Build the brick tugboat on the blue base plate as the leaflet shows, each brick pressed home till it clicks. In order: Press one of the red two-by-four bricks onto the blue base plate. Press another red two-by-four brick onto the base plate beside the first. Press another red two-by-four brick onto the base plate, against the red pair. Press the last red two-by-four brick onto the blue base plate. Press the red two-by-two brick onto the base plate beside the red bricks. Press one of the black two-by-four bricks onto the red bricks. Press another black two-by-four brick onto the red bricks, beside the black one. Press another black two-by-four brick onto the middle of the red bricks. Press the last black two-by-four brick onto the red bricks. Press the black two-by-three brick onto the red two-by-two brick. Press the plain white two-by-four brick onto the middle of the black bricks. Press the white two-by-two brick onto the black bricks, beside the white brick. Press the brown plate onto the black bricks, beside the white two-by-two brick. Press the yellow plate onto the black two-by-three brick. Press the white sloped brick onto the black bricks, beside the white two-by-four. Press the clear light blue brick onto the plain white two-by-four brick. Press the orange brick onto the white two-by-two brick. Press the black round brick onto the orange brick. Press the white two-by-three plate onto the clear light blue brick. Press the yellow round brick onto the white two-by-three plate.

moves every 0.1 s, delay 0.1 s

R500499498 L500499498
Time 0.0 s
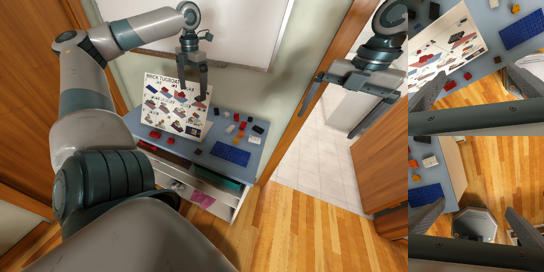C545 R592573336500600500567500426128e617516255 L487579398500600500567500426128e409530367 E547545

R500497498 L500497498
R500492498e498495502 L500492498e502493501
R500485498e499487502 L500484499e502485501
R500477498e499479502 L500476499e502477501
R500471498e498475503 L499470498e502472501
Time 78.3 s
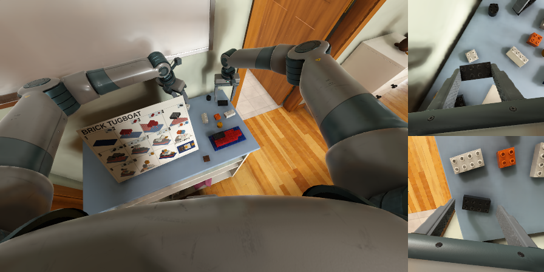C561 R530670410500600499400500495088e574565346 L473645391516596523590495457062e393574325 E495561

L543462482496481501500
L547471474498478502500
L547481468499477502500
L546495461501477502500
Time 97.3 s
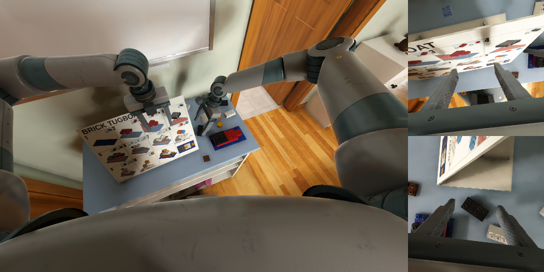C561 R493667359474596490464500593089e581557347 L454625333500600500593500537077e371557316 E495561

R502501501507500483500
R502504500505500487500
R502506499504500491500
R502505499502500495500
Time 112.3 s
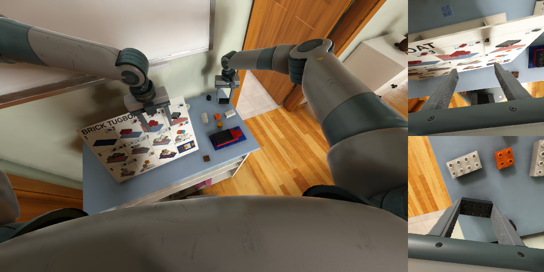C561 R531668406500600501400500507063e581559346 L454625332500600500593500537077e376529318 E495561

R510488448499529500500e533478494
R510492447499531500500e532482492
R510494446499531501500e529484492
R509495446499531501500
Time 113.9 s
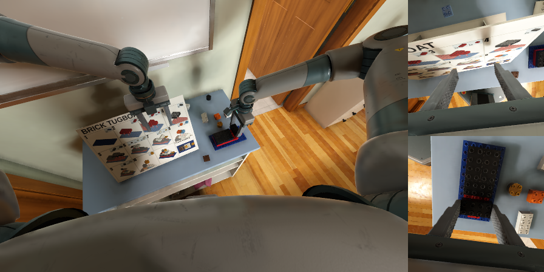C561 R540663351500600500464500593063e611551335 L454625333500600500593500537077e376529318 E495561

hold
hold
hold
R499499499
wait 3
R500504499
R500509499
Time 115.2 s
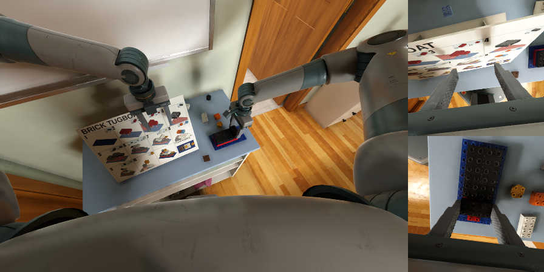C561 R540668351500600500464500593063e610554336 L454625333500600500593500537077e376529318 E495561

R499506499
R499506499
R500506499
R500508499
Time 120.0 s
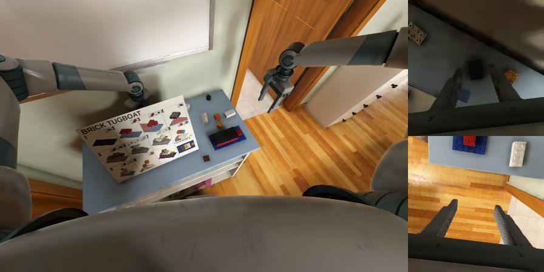C561 R578645377500600500464500593078e631539320 L414668379483598511553500585056e377555320 E495561

L500512498500499500500
L499518498e509511505
L499518498e509512505
L499515499
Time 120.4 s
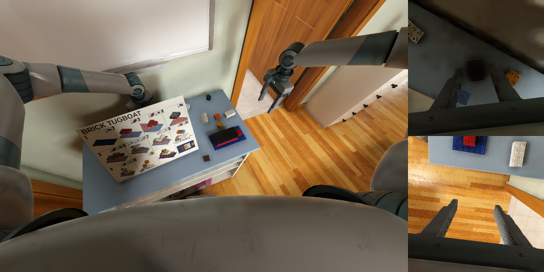C561 R578645377500600500464500593078e631539320 L414674379482598511552500585056e378558321 E495561

L500511499
L500506499
hold
hold
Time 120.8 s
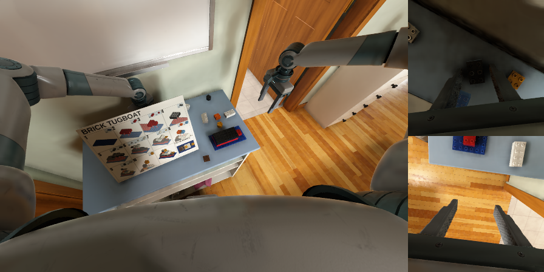C561 R578645377500600500464500593078e631539320 L413677379482598511552500585056e379560321 E495561

L500499499500500500460
L500499499500500500460
L500499499500500500460
L500499499500500500469
hold
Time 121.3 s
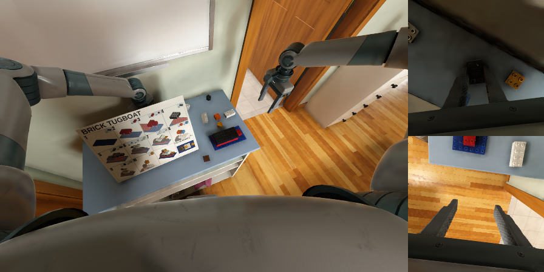C561 R578645377500600500464500593078e631539320 L414677379482598511552500585030e379560321 E495561

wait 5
L500489498501499500500
L500480497501497499500
L501473496501494497500
L502474493500490495500
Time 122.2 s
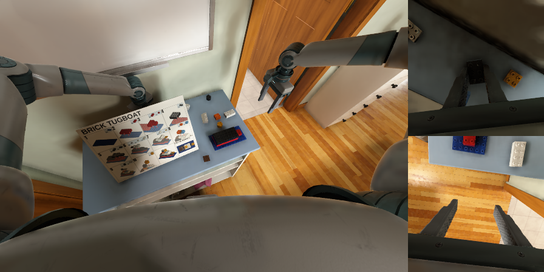C561 R578645377500600500464500593078e631539320 L414671378484598511548498588030e377557320 E495561

L503476492500487493500
L505478491500485493500e489489492
Re498504502 L506478490500484492500e489490492
L510477489500484491500e489490492
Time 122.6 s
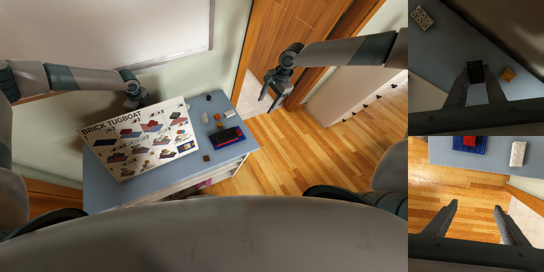C561 R578646377500600500464500593078e631540321 L416664376491599509532494595030e372553317 E495561

L516478489498486491500
L523479489497491491500
L528483492496498493500
L533487494496505494500
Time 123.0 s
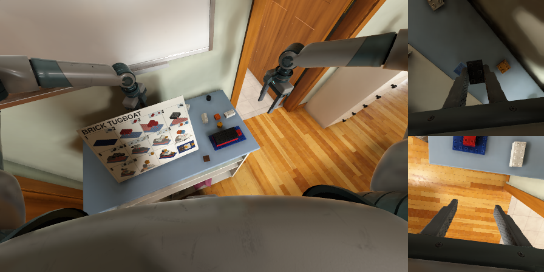C561 R578646377500600500464500593078e631541320 L422657373499600506522495597030e370551315 E495561

L536490497497510495500
L538492498497514496500e518500514
L540492500498518497500e525499519
L542491503499522498500
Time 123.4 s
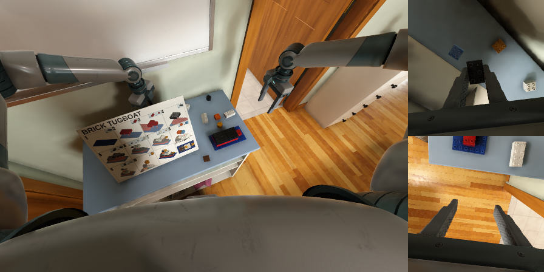C561 R578645377500600500464500593078e631540320 L435654372504600502536497593030e375550319 E495561

L544490505500524499500
L544490507501526499500
L544490508502528500500
L544489509503529500500
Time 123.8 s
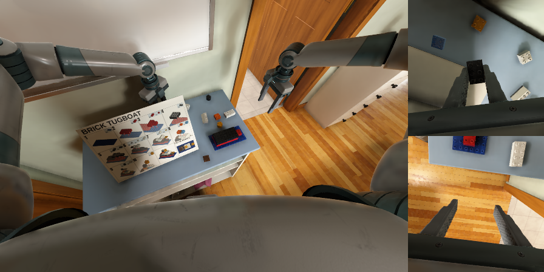C561 R578645377500600500464500593078e631540320 L450651375506600500562496578030e385549326 E495561

L544489509503530500500e538497520
L543489508503530500500
L542490507502530500500
L541491506502530500500
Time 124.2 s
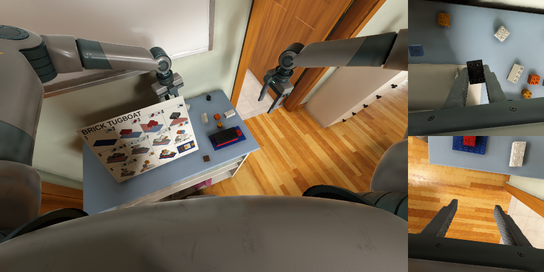C561 R578646376500600500464500593078e631541320 L466648378505600501586495551030e397549331 E495561

L539491505502529500500
L539491504502529500500
L539492502502529500500
L541493500503530500500e535500510
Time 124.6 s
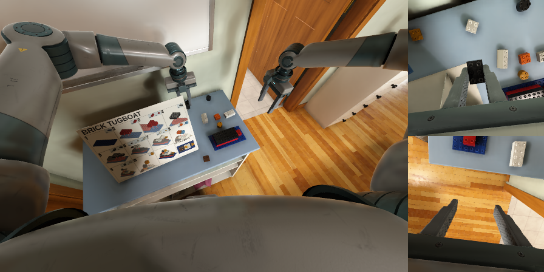C561 R578646376500600500464500593078e631541320 L481645380506600501599494513030e408549335 E495561

L543495498503530500500
L546496496503531499500
L549499492503531499500
L550501490504532498500
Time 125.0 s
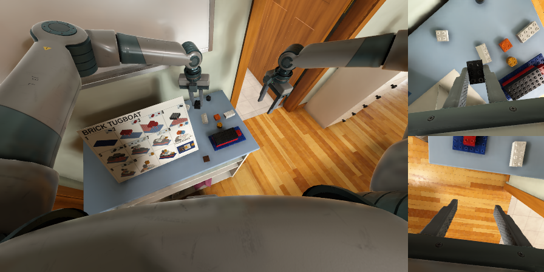C561 R578646376500600500464500593078e631541320 L495645379507600502598494480030e420550338 E495561

L551504486504531498500e538507505
L552507483504530498500
L553510480504529498500
L552513477505528498500
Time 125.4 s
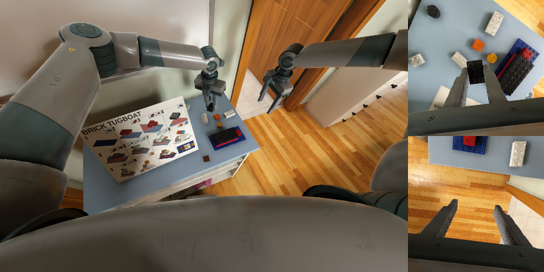C561 R578646376500600500464500593078e631541320 L514647374510599503584494446030e433552339 E495561

L552515475505528497500
L552517473506527497500e536516498
L551519471506526497500e538516497
L550521470506525497500e539517496
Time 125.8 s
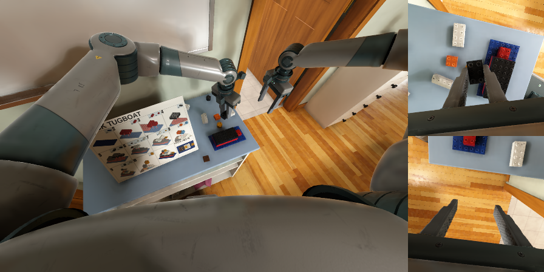C561 R578646376500600500464500593078e631540320 L532653365514599506562496421030e445557339 E495561

L546521472505523497500e535519494
L540521475504520497500e531520493
L529519481504515498500
L519517486503510499500
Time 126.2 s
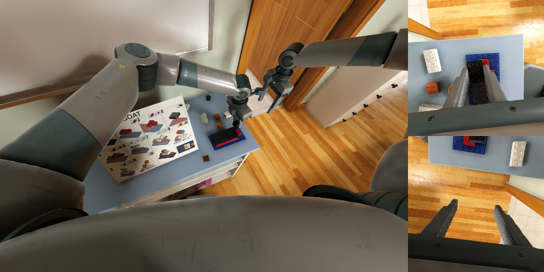C561 R578646377500600500464500593078e630541320 L546661356518598507540499408030e456563337 E495561

L509511493
L504505496
hold
hold
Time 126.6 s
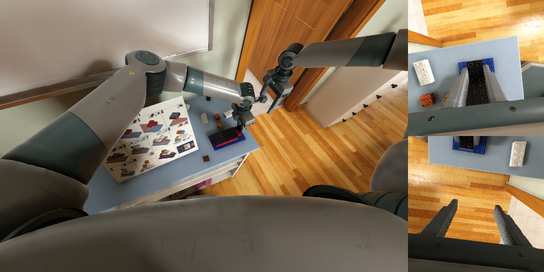C561 R578646377500600500464500593078e630541321 L549664355519598508536500407030e458566336 E495561

hold
hold
hold
L498498499
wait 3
L498504499500500499500
L498508499
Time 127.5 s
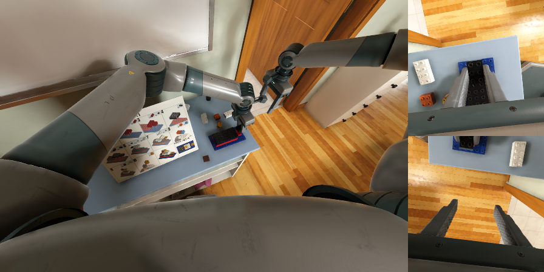C561 R578646377500600500464500593078e630541321 L549664355519598508536500407030e458566336 E495561

L497512499
L498511499
L498509499
L498507498
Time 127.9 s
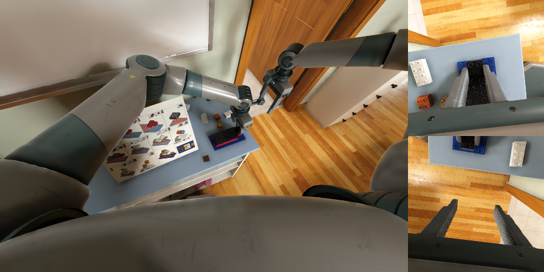C561 R578646377500600500464500593078e631541320 L548669355520598508536500407030e458569336 E495561

L498505498
L498505499
L499506499
L499508499
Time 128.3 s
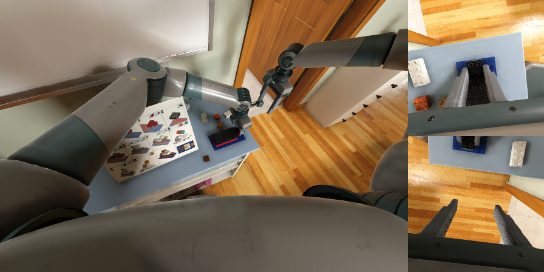C561 R578646377500600500464500593078e631541321 L548670355520598508536500407030e457570335 E495561

L499510499
L499514499
L499512499
hold
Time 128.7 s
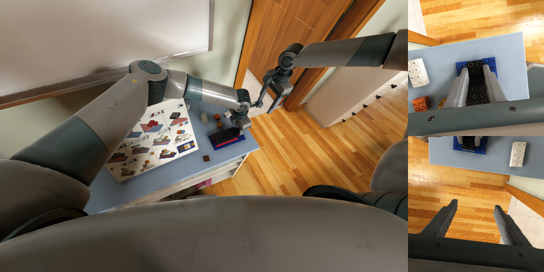C561 R578646377500600500464500593078e631541321 L548671356520598508536500407030e458572336 E495561

hold
L499506499
L498500499e502498501
L498499499
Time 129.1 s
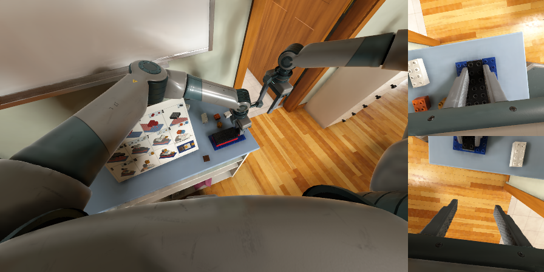C561 R578646377500600500464500593078e630541321 L548671355520598508536500407030e458571335 E495561

L498499499500500500515
hold
hold
hold
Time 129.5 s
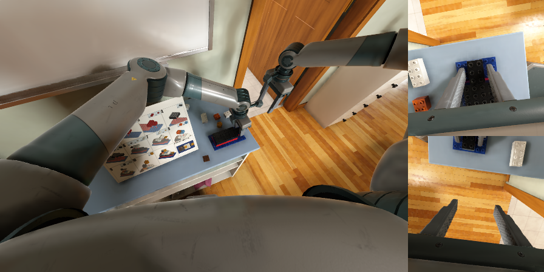C561 R578645377500600500464500593078e631540320 L548671355520598508536500407045e457570335 E495561

L499497498
L499489499
L497479500
L486471507499497501500
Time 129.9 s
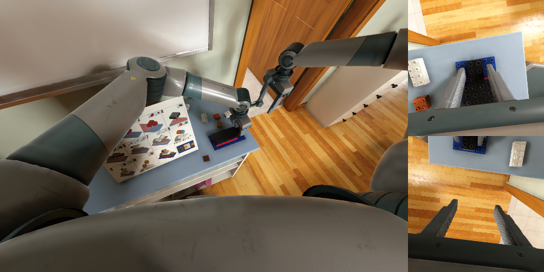C561 R578645377500600500464500593078e631540320 L547668355520598508536500407045e457568336 E495561

R497499499 L473468514498493502507
R489503502 L458470524496489503500e470479507
R479509505500499500479 L447474530495486503500e466480507
R464518510500498500500 L440478533495485504500
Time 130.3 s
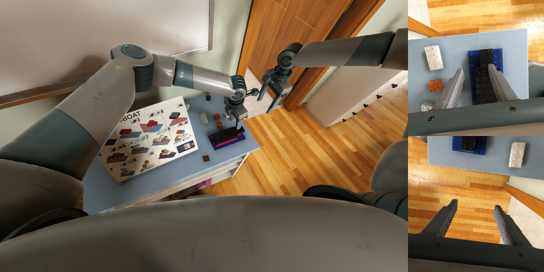C561 R575647378500600500464500593069e628541323 L535658362516598506546498411052e447560339 E495561

R451525514500496500500e457516534 L438480533496484504500
R439531517500495500500e446520538 L437482532496484504500
R434534518500495500500e440526538 L435484530497483504500
R435535517501495500500e440528533 L434487527497483504500
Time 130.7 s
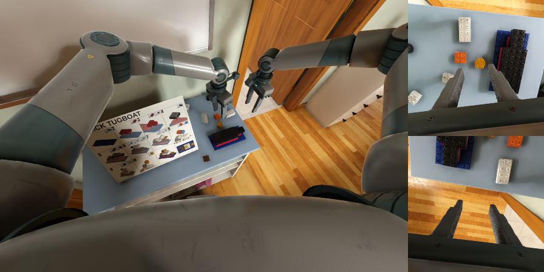C561 R554658384500600499458501591057e613547334 L511651375510599504565497424052e433555339 E495561

R442533516501496500500 L433490524497482504500
R455528512501497500500 L433493520498482504500
R469523508501498500500 L432496517499482504500
R484514503 L431500513500482504500e460496492
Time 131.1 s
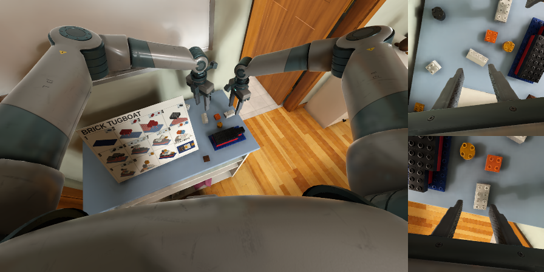C561 R540668388500600499455501589057e597556342 L492649382506600503578497438052e419552338 E495561

R493506501 L431504510501482504500e461496491
L434507508502483504500e463499490
L440509506503484503500e465502489
L447510505503486502500e469503489
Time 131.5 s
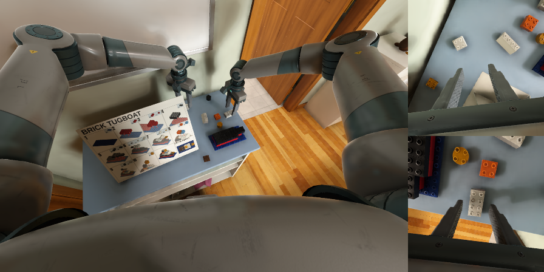C561 R538669389500600500455500589057e595557342 L466652386500600506590502457052e405551334 E495561

L453511505504488502500e474504490
L458512504504489501500e476505490
L461512503504489501500e478506490
L462511504504488501500e481505491
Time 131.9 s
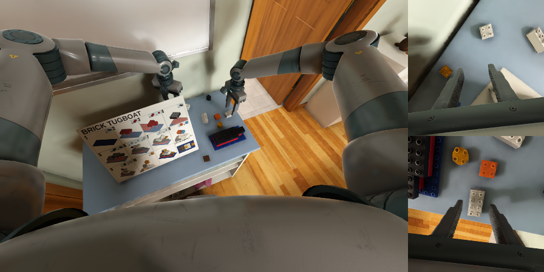C561 R539669389500600500455500589057e595557342 L454655387498599510595505468052e396551331 E495561

L464511504505487501500
L467512504506486500500
L471511504506485499500
L475510505506484499500
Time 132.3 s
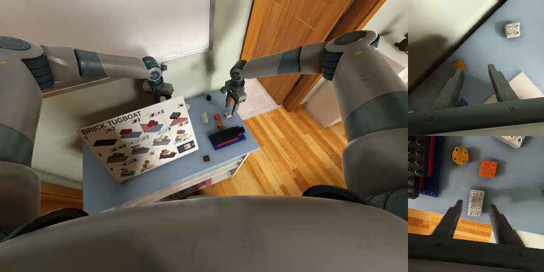C561 R539670389500600500455500589057e595557342 L442660389496599516599506485052e389554327 E495561

L479509505507483499500
L482509505507482499500
L484510505508481498500
L485511506508481497500
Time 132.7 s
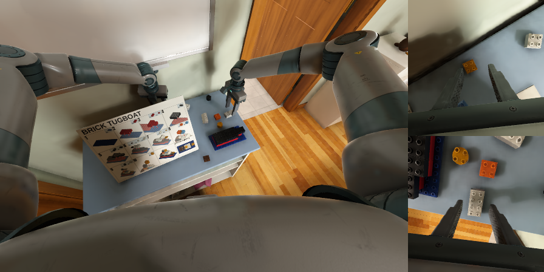C561 R539669389500600500455500589057e595557342 L434664392493597524599504510052e385556325 E495561

L486512506508481497500e496512496
L488513504507484497500e500512499
L492514502505488498500e501512499
L496509501
